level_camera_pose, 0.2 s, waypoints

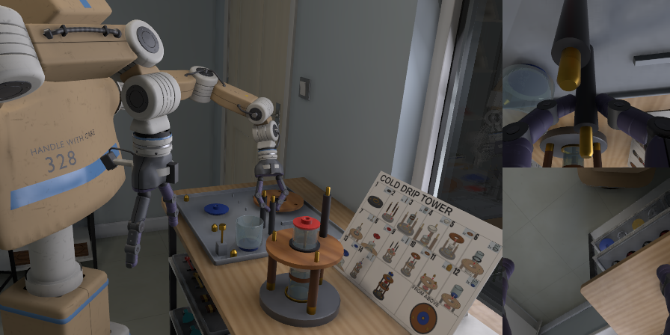R -143 368 693, 0 100 0, 28 0 96, 126, tips 0 -74 146, 0 74 147. L 93 583 1326, 13 91 -40, 95 0 31, 13, tips 0 15 145, 0 -14 146. Base. Camera 687, 2 33 95, 100 -5 0
R464592423500600500528500596126t500500500i500500500 L523646581513591460595500531013t500500500i500500500 B500500500

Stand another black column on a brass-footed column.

L524636579513591460595500531000t500475487i500537477
